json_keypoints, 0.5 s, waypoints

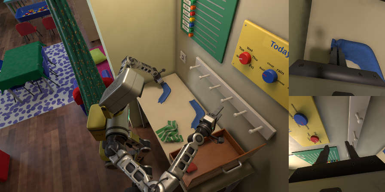R 597 -94 503, 73 68 0, 5 -6 -100, 51. L 362 622 17, 36 12 -93, 32 -95 0, 3. Base. Camera 288 -614 1284, -7 66 -75, 99 -4 -12
{"right": {"points": [508.6, -175.1, 503.3, 594.9, -91.6, 538.4, 598.3, -95.5, 467.7]}, "left": {"points": [318.6, 607.2, 128.0, 365.3, 610.7, 16.8, 357.8, 632.8, 16.9]}, "base": [0.0, 0.0, 0.000]}

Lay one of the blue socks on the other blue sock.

{"right": {"points": [508.9, -174.8, 503.5, 595.2, -91.2, 538.5, 598.6, -95.2, 467.8]}, "left": {"points": [311.2, 594.8, 189.9, 368.7, 601.1, 84.3, 363.0, 620.2, 84.2]}, "base": [-0.1, 0.0, 0.000]}
